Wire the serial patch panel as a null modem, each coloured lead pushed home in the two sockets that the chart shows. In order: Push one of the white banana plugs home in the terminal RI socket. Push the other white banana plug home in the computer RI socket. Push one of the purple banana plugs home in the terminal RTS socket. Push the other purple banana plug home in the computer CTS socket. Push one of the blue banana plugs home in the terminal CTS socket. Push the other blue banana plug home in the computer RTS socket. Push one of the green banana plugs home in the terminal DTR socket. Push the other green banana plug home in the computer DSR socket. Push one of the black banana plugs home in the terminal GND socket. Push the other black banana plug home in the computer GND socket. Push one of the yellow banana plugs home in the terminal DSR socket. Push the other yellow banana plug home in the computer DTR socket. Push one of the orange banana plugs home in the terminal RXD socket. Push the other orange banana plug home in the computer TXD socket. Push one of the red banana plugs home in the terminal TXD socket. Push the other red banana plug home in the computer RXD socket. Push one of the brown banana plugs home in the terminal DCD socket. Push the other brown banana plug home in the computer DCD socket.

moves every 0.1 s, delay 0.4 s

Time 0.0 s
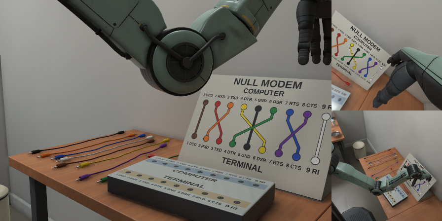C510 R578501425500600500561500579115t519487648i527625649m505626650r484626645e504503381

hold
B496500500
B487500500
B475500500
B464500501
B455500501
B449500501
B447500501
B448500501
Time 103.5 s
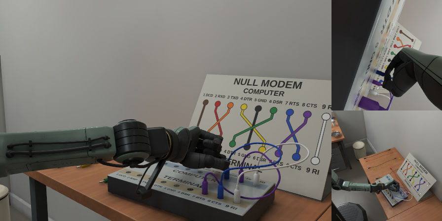C510 R538561431595530500502496600000t521550629i525564632m508552581r487549572e403533375

R491494500t500501501i500499501m500500505
R487486500m500500503
R484479501m500500503
R478480503501501503500
R471484505501503506500
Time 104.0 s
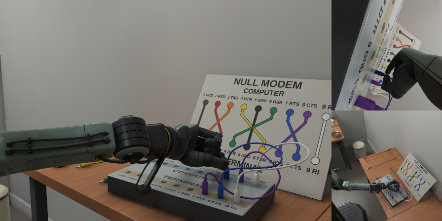C510 R537560431595531500502497600000t522545629i524568631m508552586r487548580e402534375

R468486507501504507500
R468493508502505509500
R468501509502507511500
R467505510502507512500
R464506512503507514500
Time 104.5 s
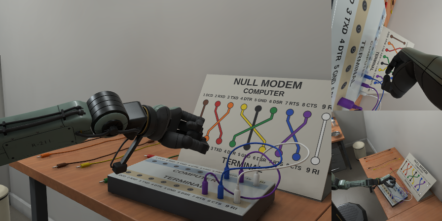C510 R526551432593536498504496600000t522545629i525568631m508552590r487548580e393535373

R459507513503509516500
R454508514503510517500
R450508515504510518500
R448510516504511520500
R448514516504511521500
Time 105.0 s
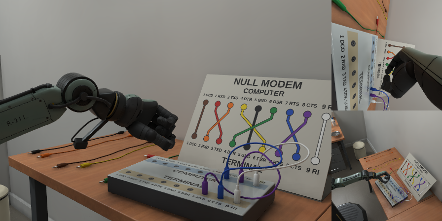C510 R504553438581558488519494598000t522545629i525568631m508552590r487548580e384536371

R454520515503510518500
R471531510502506512500
R487537505501502506500
R495533501
R498527500501500501500
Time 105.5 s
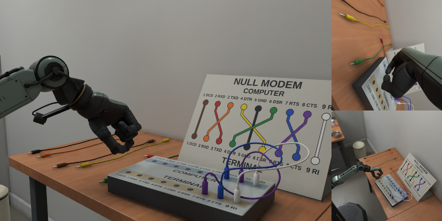C510 R475560446553582479540498592000t522545629i525568631m508552590r487548580e380536369

R500524501
R498520503
R494511509
R490503514
R489501516
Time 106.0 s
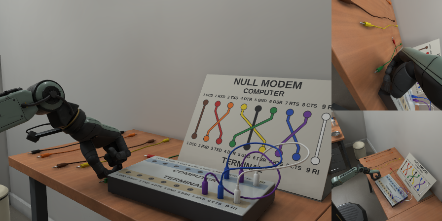C510 R469577448545587478544500590000t522545629i525568631m508552590r487548580e378536367

R490498515
R493487510
R497477504
R499474501
R499479501
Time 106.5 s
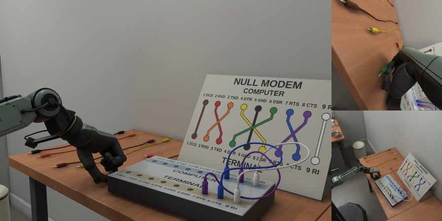C510 R465581454545587479544500590000t522545629i525567631m508552590r487548580e379536368

R499489501
R500497501
hold
hold
R501500501499496503500t500498500i500502500
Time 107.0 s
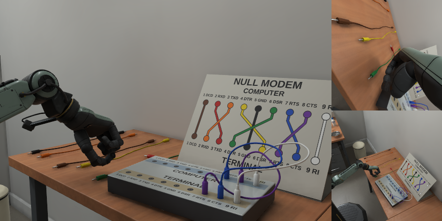C510 R463570456545587479543499590000t522545629i525568631m508552590r487548580e380536370

R501500502499491507500t500494499i499505499
R502500502498487510500t500493499i499507499
R502500502498484512500
R502499503498482514500t500497500
R502499504498481515500
